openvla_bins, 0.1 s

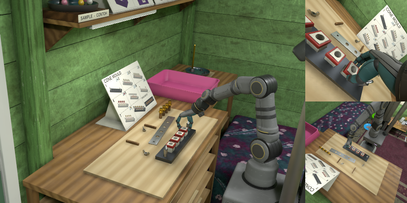R 161 135 1719, -6 92 38, -90 -21 37, 35, tips 13 15 104, 18 62 105, 4 62 105. Base. Camera 854, 5 -92 -39

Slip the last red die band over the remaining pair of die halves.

128 128 128 128 128 128 115 128 128 128 128 128 128 128 128 128 128 128 128
